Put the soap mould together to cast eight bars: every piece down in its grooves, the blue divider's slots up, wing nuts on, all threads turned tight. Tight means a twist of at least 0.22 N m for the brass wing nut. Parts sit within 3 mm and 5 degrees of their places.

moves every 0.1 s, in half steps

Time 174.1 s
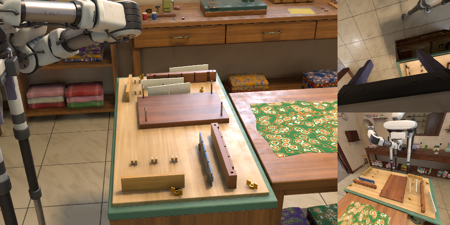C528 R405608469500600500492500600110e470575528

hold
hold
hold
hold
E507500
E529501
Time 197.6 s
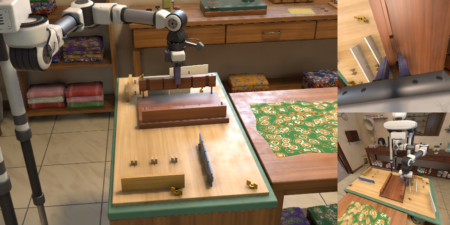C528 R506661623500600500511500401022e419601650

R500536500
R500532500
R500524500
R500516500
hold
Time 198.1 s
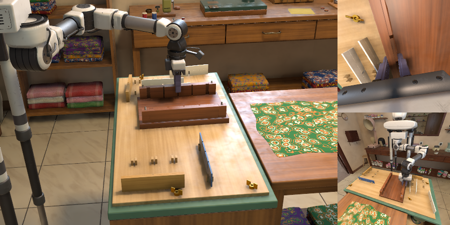C528 R506670623500600500511500401022e419605650

hold
hold
R500502500500500500516
hold
hold
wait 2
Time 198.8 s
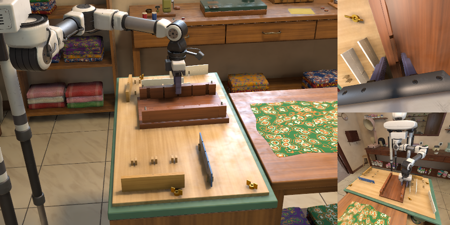C528 R506670623500600500511500401038e420605650

hold
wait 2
R500480500
R499458496
R496438473
R493434440500500500490
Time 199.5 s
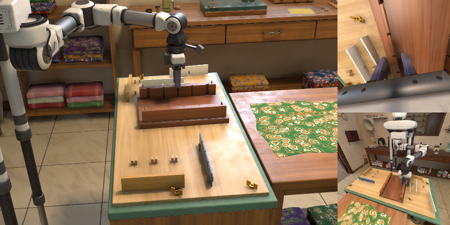C528 R506663621500600500511500401038e419601649

R491452400500502500500
R487478369e545488482
R483496352e556496478
R483500352e565494471
R483500352e574496464
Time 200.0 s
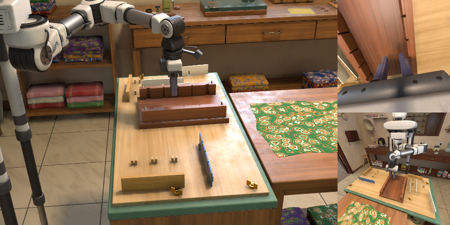C528 R502656586500600500511500401028e430597645

R483500352
R483500352500502500500
R483500352
R483500352
R483500352
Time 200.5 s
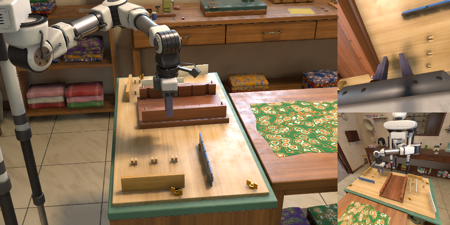C528 R498656548500600501510500400028e453595630

R485500352
R485500352
R483502352498502500500e578504384
R483500352e568504379
R485502356e559506371
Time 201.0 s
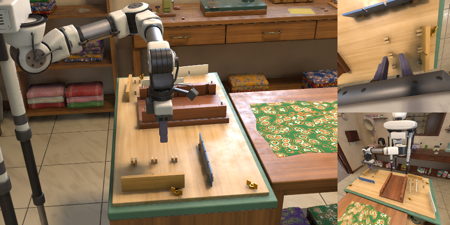C528 R493657510500600500509500400028e474594602

R486506362
R488522387500502500500
R490536416
R495544451
R497540477
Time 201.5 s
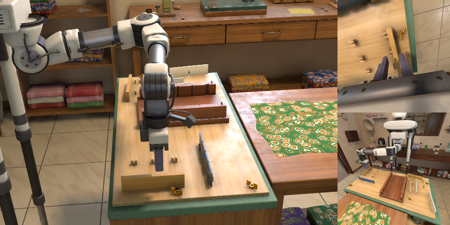C528 R491664488500600501508501400028e482597578

R499526494
hold
hold
hold
R502500500
R502502500
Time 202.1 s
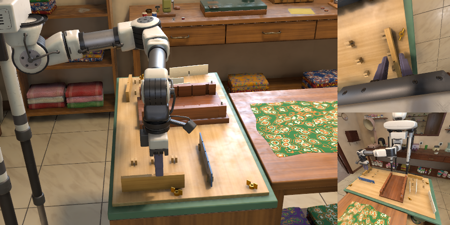C528 R491666487500600500508500400028e482599577

R500518500
R500534500500498500500
R500542500
R500540500
R498524500
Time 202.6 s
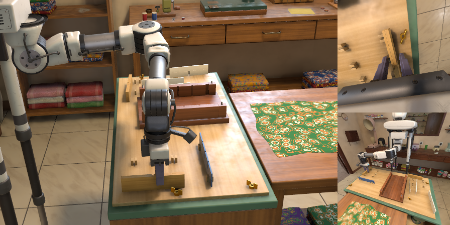C528 R491674487500600500509500400028e483602577

R500510500
hold
R500500500500500500472
hold
hold
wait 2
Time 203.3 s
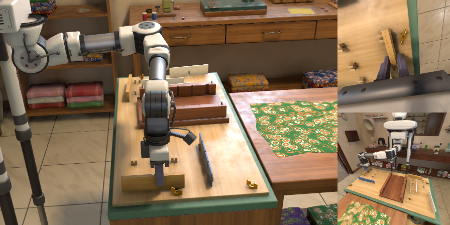C528 R491675487500600500509500400018e483603576

hold
hold
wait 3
R500482500
R500460500
R500428502
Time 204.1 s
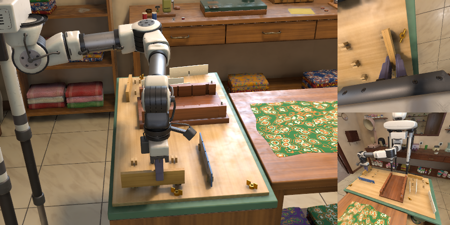C528 R491670487500600500509500400011e482601577

R499408508500504500500
R496404542500518500500
R492418580500534500500e476466581
R489450616500548502500e465486612
R489480632500556502500e455504627
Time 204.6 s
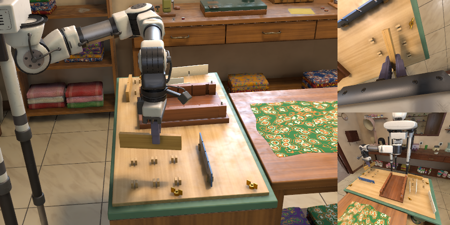C528 R489651505500600500483500401011e478592591

R487496640502558502500e444512633
R485500639502560500500e435520628
R485500639502560500500
R485502641500560502500
R487502642500560502500
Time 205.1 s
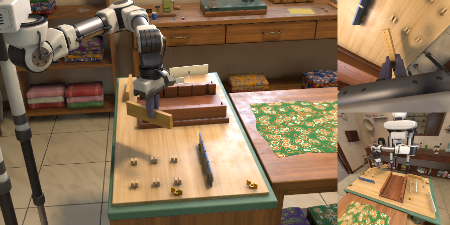C528 R486651536501600500440500420011e460596623

R485502639500560500500
R485500639502560500500
R485500639502558500500
R488500638502558500500e383530564
R489502632500556500500e387532550
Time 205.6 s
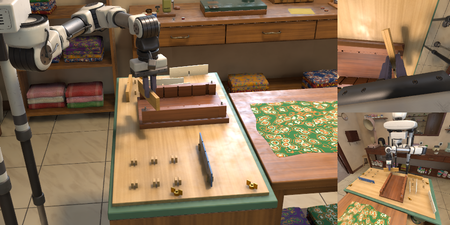C528 R483651572501600500409501459011e430603645

R489510614500550502500e406534537
R490520592502540502500
R495528558502526500500
R498530530502514500500
R501520510500506500500
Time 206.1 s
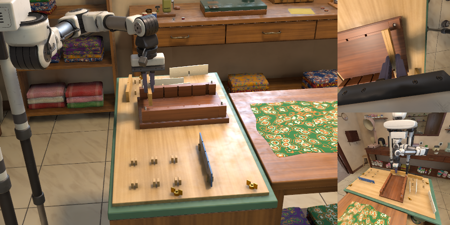C528 R481656592500600500401500489011e413609651

hold
R500500500
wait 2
R500502500
R500506502
R502510502
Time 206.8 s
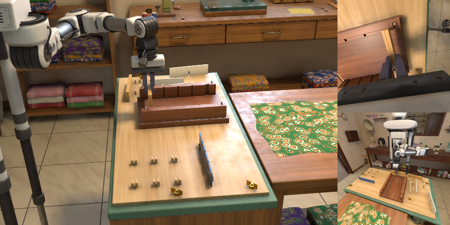C528 R481657592500600500401500489011e413610651

R502512500
R500510500
R500510500
R500508500
hold
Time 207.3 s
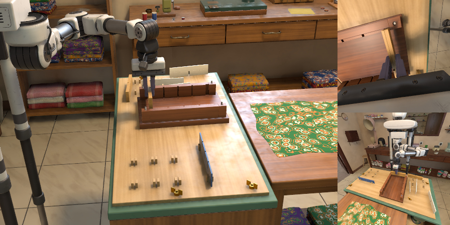C528 R481660593500600500401500489011e413612651

hold
hold
R500512500
R498524500
R498532500
R498532500
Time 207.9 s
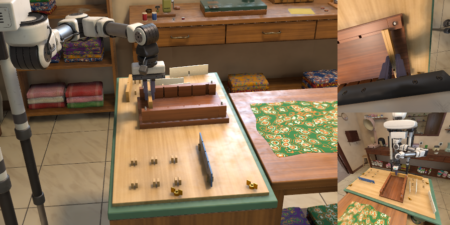C528 R481664593500600500401500489011e412614651

R498528500
R498524500
R498520500
R498514500
R500508500
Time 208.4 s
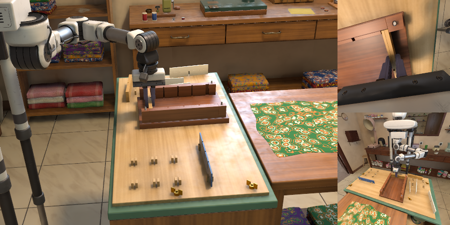C528 R481670593500600500401500489011e412616651

hold
hold
R500500500
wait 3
R500500500500500500517
hold
